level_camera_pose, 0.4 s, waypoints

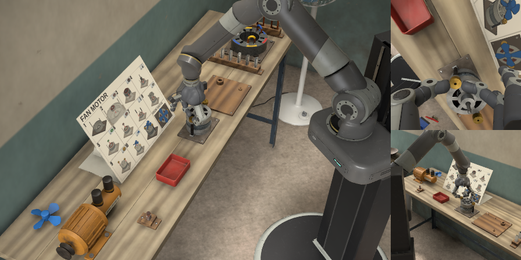R -21 1341 1514, 0 100 0, -54 0 84, 20, tips 0 -23 158, 30 96 176, 0 21 161, -30 95 177. Base. Camera 1442, 0 68 73, 100 1 0
R495835629500600500446500584020t500500500i500500500m500500500r500500500 B500500500

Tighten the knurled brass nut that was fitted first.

R495835629500600500431500572027t500497500i500521486m500504500r500521488
